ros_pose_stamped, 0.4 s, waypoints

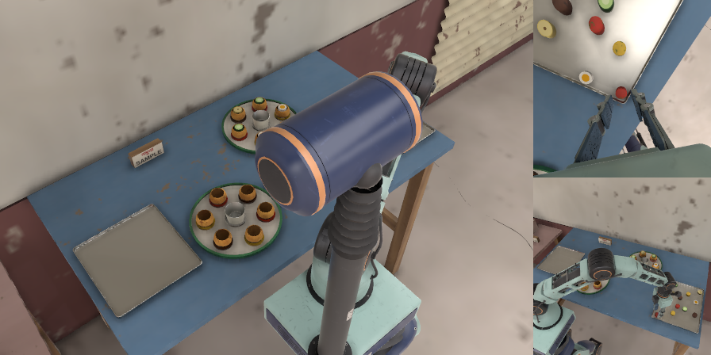R 326 -498 64, -1 1 -100, -75 -66 0, 40. Base. Camera -346 497 1217, 52 -41 -75, -63 -78 -1
pose: {position: {x: 0.3257, y: -0.4978, z: 0.0641}, orientation: {x: -0.911, y: 0.411, z: 0.004, w: 0.003}}
gripper: {position: 0.0396}
base: {forward: 0.0000, left: 0.0000, turn_left: 0.000}

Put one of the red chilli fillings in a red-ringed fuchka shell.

pose: {position: {x: 0.3255, y: -0.4981, z: 0.0611}, orientation: {x: -0.911, y: 0.412, z: 0.001, w: 0.000}}
base: {forward: 0.0000, left: -0.0001, turn_left: 0.000}
